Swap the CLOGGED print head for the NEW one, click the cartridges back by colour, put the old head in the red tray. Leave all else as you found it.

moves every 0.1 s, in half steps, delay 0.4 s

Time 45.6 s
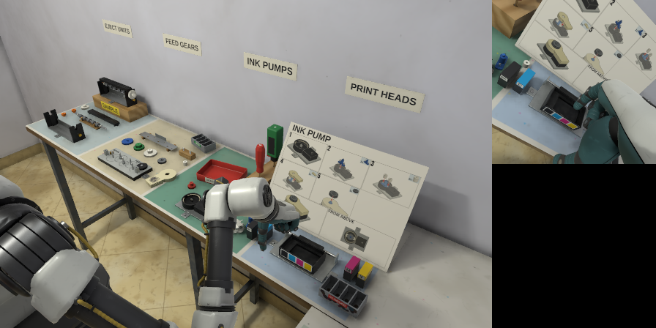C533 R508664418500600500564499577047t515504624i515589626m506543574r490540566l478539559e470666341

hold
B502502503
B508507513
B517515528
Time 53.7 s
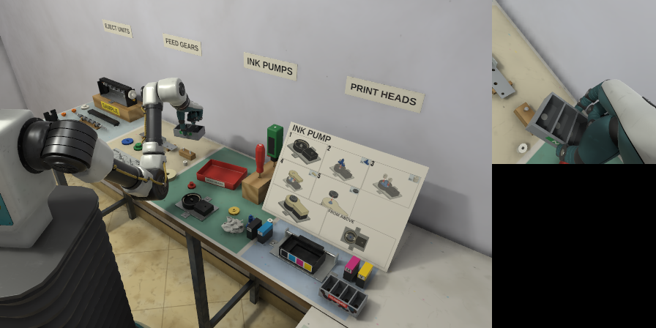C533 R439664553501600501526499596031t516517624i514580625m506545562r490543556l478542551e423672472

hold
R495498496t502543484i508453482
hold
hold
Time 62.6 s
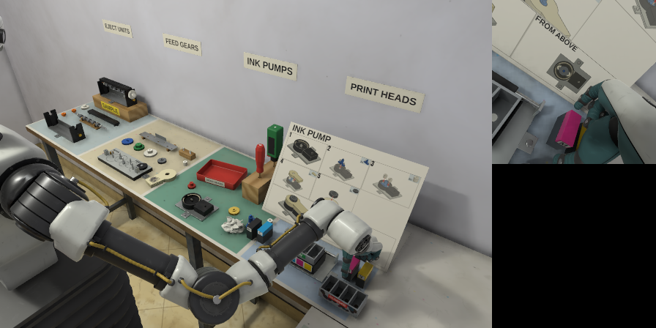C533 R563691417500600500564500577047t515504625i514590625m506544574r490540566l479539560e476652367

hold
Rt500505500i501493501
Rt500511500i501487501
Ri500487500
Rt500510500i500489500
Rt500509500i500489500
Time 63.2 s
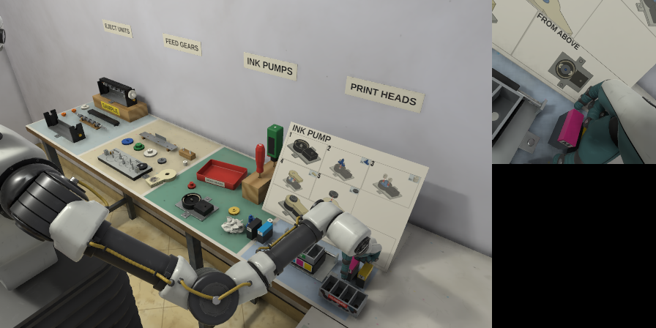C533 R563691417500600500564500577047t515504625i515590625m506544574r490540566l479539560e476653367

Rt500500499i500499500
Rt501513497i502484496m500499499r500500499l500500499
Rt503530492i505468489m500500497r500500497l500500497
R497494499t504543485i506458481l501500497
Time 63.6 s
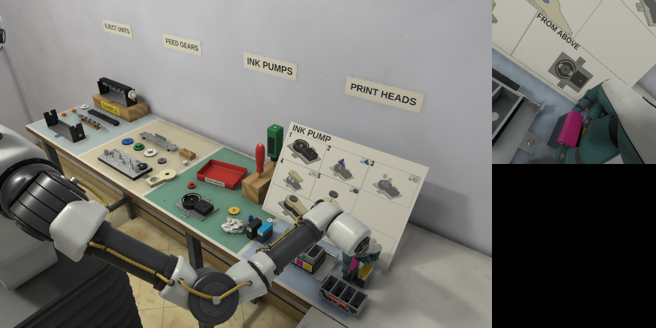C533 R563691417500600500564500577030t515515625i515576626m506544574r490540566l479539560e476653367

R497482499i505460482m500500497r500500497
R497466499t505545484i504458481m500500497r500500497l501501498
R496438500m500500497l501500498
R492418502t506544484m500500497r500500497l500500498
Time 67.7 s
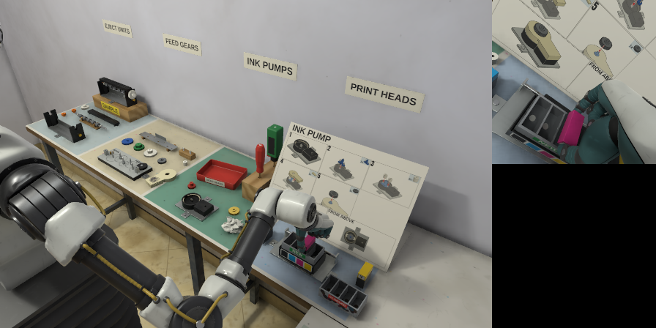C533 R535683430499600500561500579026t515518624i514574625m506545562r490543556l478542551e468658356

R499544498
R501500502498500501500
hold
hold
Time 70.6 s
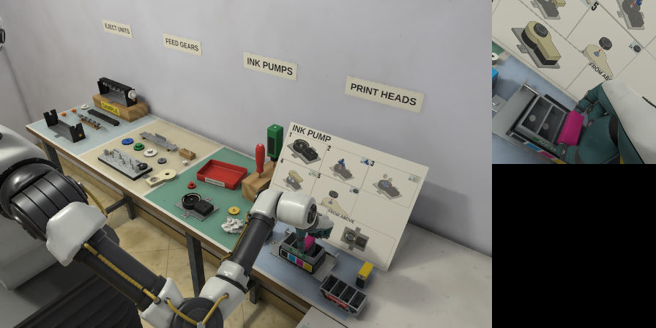C533 R535684430499600501561500579027t515517624i514573625m506545562r490543556l478542551e468657354

Rt500497500i500503500
Rt500496500i500505500
Rt500488499i500513500m500499505r500499502l500499501
Rt500491500i501513500m500498507r500498506l500498505
Rt500495500i501506500m500498508r500499504l500499504
R496494502t500501500m500500506r500497504l500500505
R496478502498500501500t500502500m500501505r500498504l501499504
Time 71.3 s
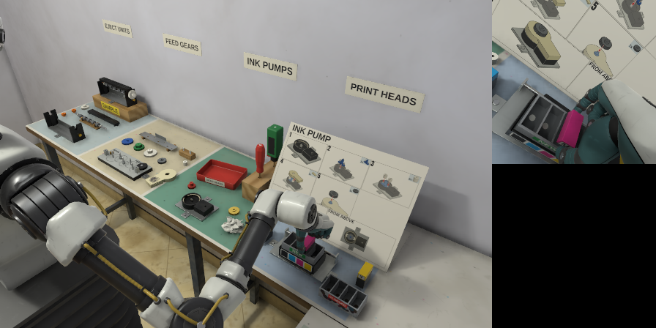C533 R535684430499600501561500579033t515513624i514578625m506545562r490543556l478542551e468657354

R502458499l501499504
R523444488498502501500
R548444475r500501502
R573460459499502498500
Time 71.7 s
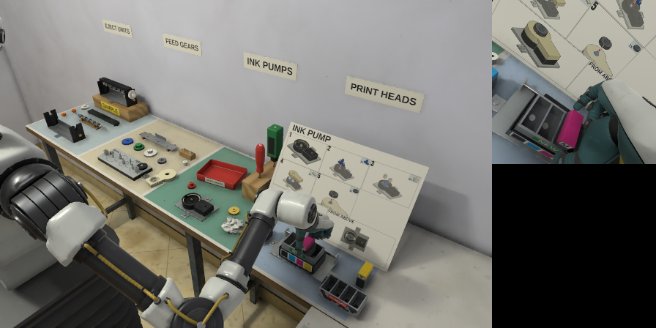C533 R535683430499600500561501579043t515507624i515586625m506543572r490539562l478540557e469657354

R591480449501502497500
R600494442501504497500
R602500441
R589518450499504498500
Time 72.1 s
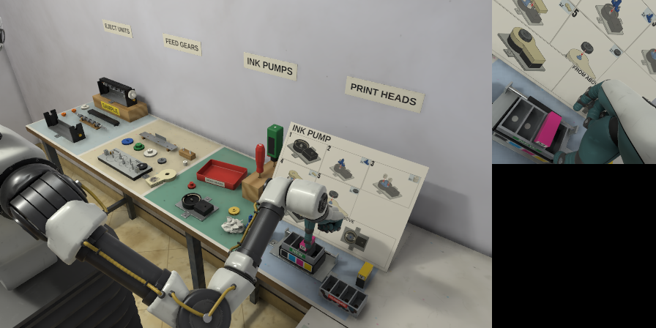C533 R544673426499600499562501579043t515507624i515586625m506544574r490540565l479539559e474651356

R573538459
R545548474499502498500
R520542487
R503526496
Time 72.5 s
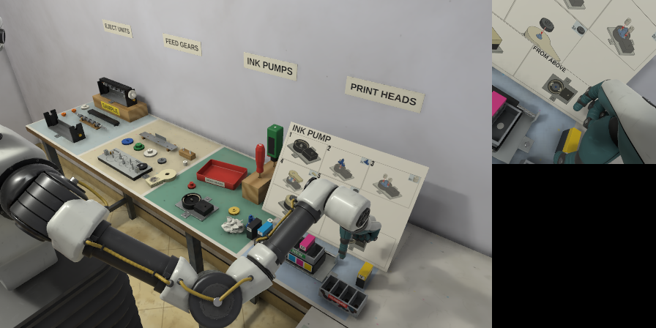C533 R562673416499600500563501577043t515507624i515586625m506544574r490540566l479539559e478647361

hold
hold
hold
hold
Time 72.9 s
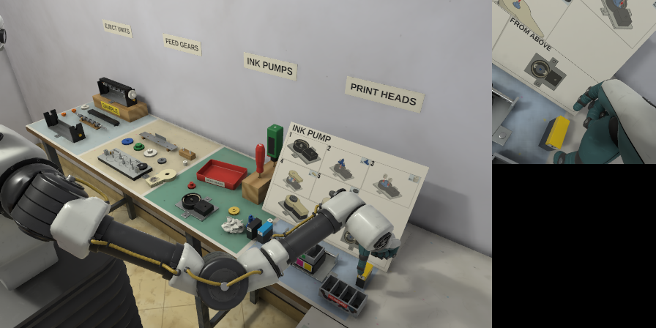C533 R570683412499600500564501577043t515507624i515586625m506544574r490540566l479539559e481645370

R494508501
R494518501502498499500
R494528501
R496530500
R496526500500498500500
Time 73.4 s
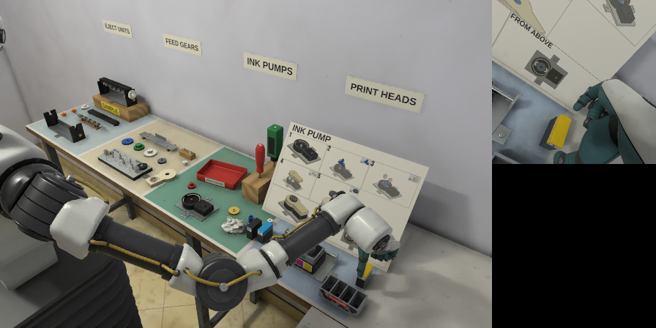C533 R570683412500600499564501577043t515507624i515586625m506544574r490540566l479539559e480646370

R496518500
hold
R496500500
hold
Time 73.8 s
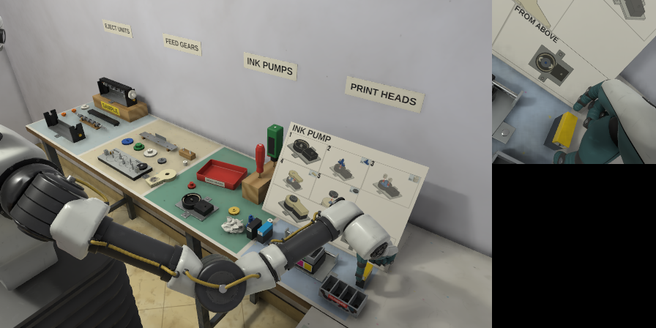C533 R570689412500600500563500577043t515507624i515586625m506544574r490540566l479539559e479648370

hold
Rt500512500i500487500
hold
Rt500512500i500488500
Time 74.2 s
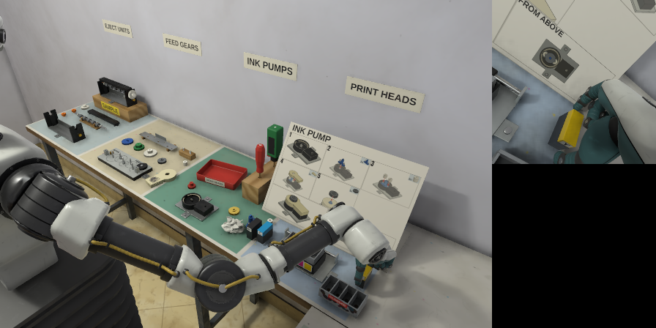C533 R570691412500600500563500578043t515507624i515586625m506544574r490540566l479539559e479648371

Rt500505500i500493500
Rt501513498i502485497m500500499r500500499l500500499
Rt502530492i504469490m500500497r500500497l500500497
Rt504542485i506458483l501500497
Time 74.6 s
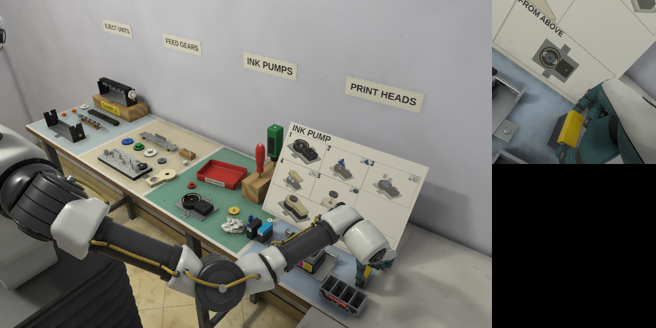C533 R570691412500600500563500578029t515516624i515576625m506544574r490540566l479539559e479648371

Rt504542485i506460483m500500497r500500497
R496488497t505545483i507457481m500500497r500500497l501501498
R496476497t504544483m500500497l501501498
R496450500m500500497r500500497l500500498
R496422500m500500497r500500497l500500498
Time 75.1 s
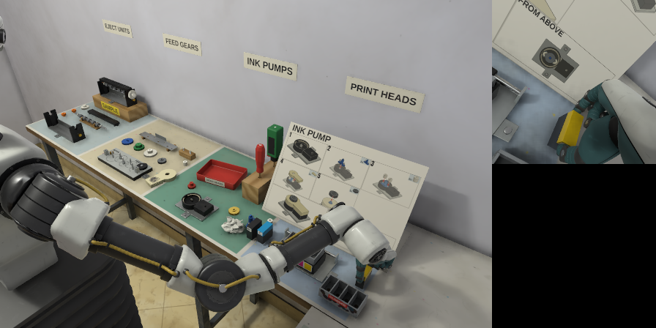C533 R570691412500600500563500578026t515518624i515574625m506544571r490540563l479539556e479648371

R481406508
R456408519m500500497r500501498l500501498
R425428533500502500500
R403460543
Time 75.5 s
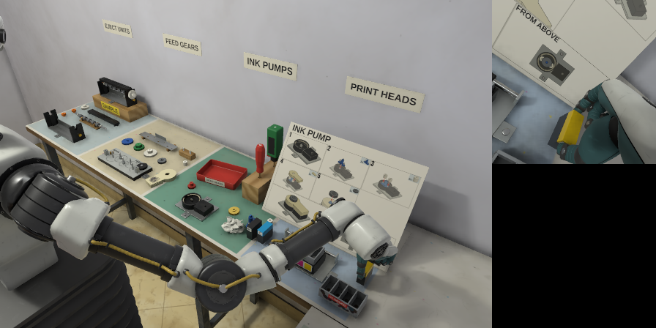C533 R570684412500600500563500578025t516519624i514575625m506544567r490540559l479540554e480646369

R390488550m500501498r499501499l500501499
R392504549
R413512540
R444522527t503542483r500501499
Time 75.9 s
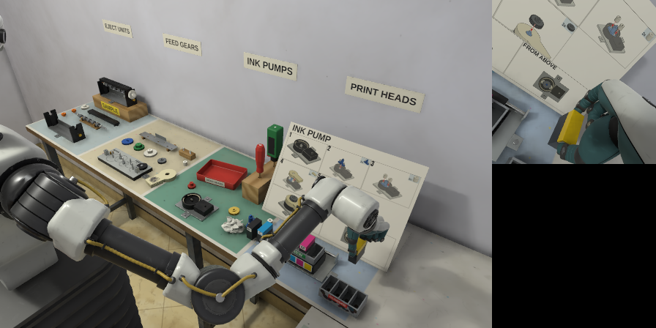C533 R561670416501600500564500577025t516519624i514575625m506544564r490541557l479541552e479645362

R474522514
R489512506
hold
hold
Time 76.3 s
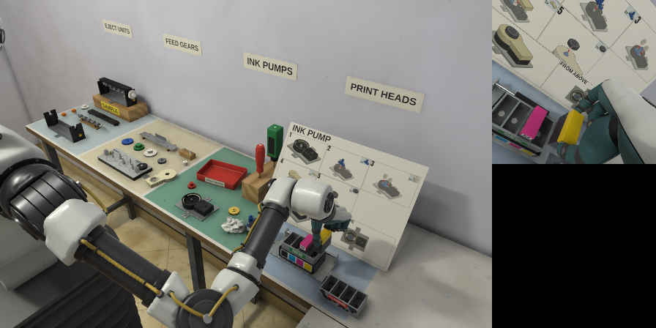C533 R541672424501600500564500577026t516519624i514575625m506545563r490542557l478542551e473648350

hold
R496500502
R496506505501498502500
R496510505502496504500
R496508502
R496508500
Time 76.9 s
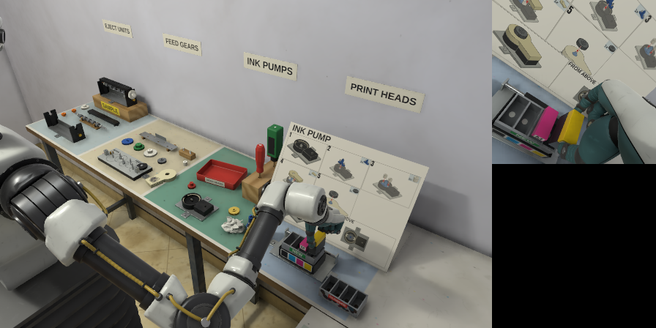C533 R540674425500600500564500577026t515520624i514575625m506545563r490542556l478542551e473650350

R496508500
R498510501
R498510501
R498510501
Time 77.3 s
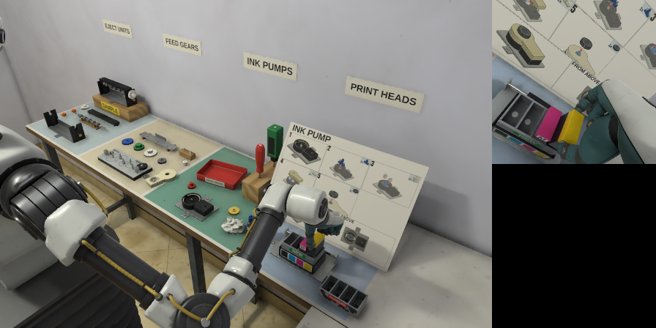C533 R540676426498600501562500578026t515520624i514575625m506545563r490542556l478542551e472650350

R497508499
R497508499
R497508499
R498510501
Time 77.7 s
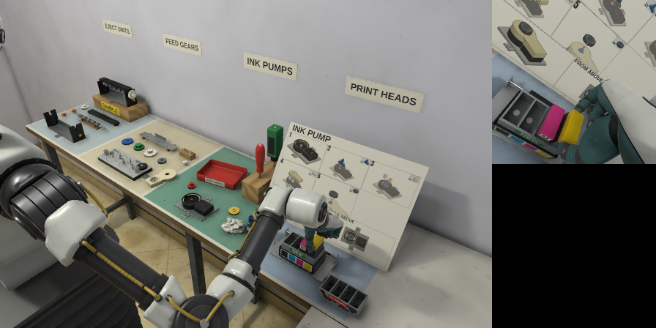C533 R540679426498600501562500578026t515520624i514575625m506545563r490542556l478542551e471652351

R498510501
R498510501
R497508499
R497512499
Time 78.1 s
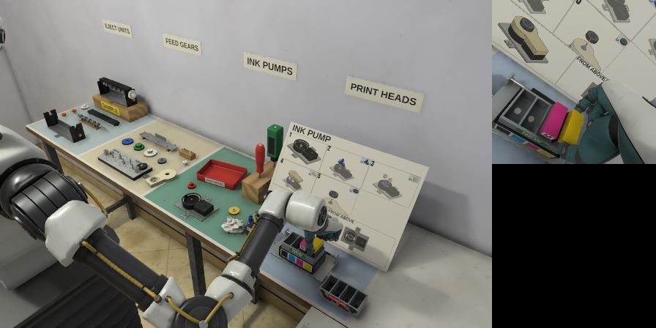C533 R540682426498600501562500578026t515520624i514575625m506545563r490542556l478542551e471653351

R497516499500500500500
R497520499
R497524499
R498528501
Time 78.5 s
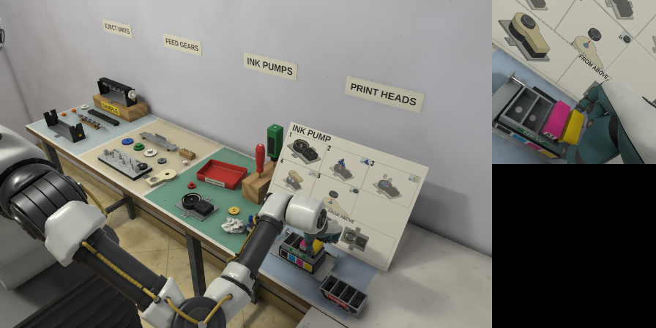C533 R540683426499600501562500578025t515520624i514576625m506545563r490542556l478542551e470654351

R498534501
R500538500
R499542498
R504500503500500500500
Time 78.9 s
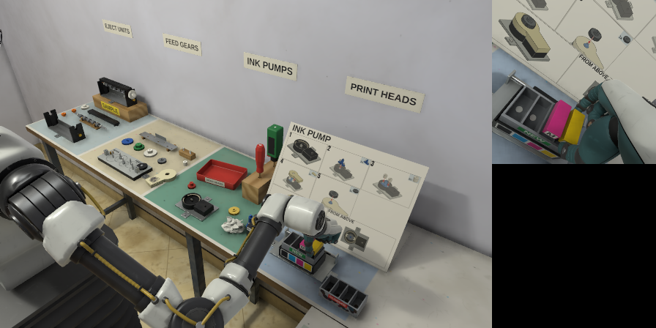C533 R540683426500600502562499578025t515520624i514576625m506545563r490542556l478542551e470654351

hold
hold
R499502503t504543484i507457483r500501500
hold
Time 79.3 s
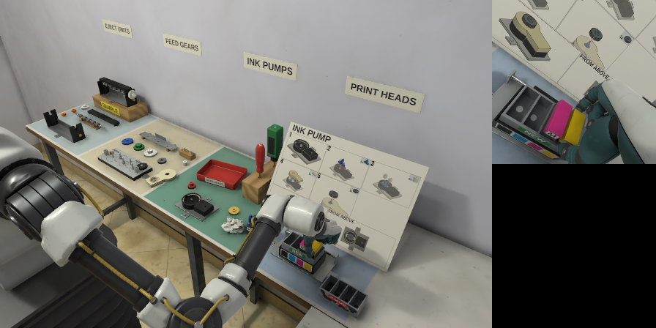C533 R540684426500600502562498578026t515519623i514575624m506545563r490542556l478542551e470655352

hold
R500498504
R499492503
hold
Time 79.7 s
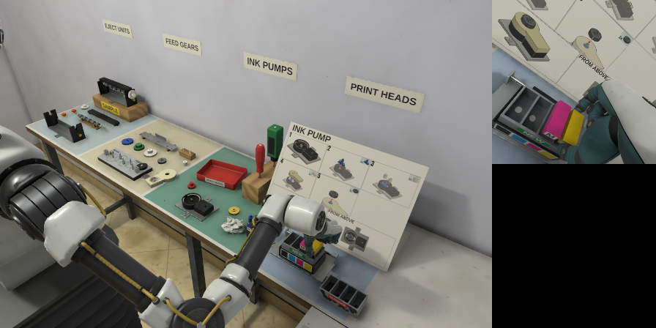C533 R540684426500600502562498578026t516518624i515574625m506545563r490543556l478542551e470654351

R499492503
hold
hold
R498496501
hold
